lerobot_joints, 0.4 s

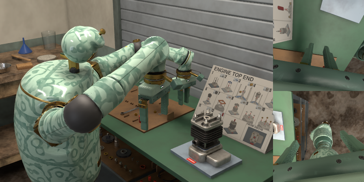R joints 144 49 -99 108 -103 132 -141, 400 -231 345, 0 0 -100, -44 -90 0, 110. L joints 116 57 -100 103 135 -111 36, 494 303 166, 1 -1 -100, -71 -71 0, 27. Torso joints 283. Base. Camera 470 -1203 833, -12 92 -38, 99 12 -3
{"right_j1.pos": 144.1, "right_j2.pos": 49.3, "right_j3.pos": -99.4, "right_j4.pos": 107.9, "right_j5.pos": -102.7, "right_j6.pos": 131.6, "right_j7.pos": -141.2, "right_grip.pos": 100, "left_j1.pos": 116.1, "left_j2.pos": 57.1, "left_j3.pos": -100.2, "left_j4.pos": 102.8, "left_j5.pos": 135.3, "left_j6.pos": -110.7, "left_j7.pos": 36.0, "left_grip.pos": 24, "t1.pos": 283.1, "forward.pos": 0.0, "left.pos": 0.0, "turn_left.pos": 0.0}

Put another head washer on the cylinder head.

{"right_j1.pos": 144.2, "right_j2.pos": 49.3, "right_j3.pos": -99.4, "right_j4.pos": 107.9, "right_j5.pos": -102.8, "right_j6.pos": 131.7, "right_j7.pos": -141.2, "right_grip.pos": 100, "left_j1.pos": 111.6, "left_j2.pos": 76.3, "left_j3.pos": -101.5, "left_j4.pos": 111.8, "left_j5.pos": 127.6, "left_j6.pos": -107.9, "left_j7.pos": 33.5, "left_grip.pos": 24, "t1.pos": 283.1, "forward.pos": 0.1, "left.pos": 0.1, "turn_left.pos": 0.0}
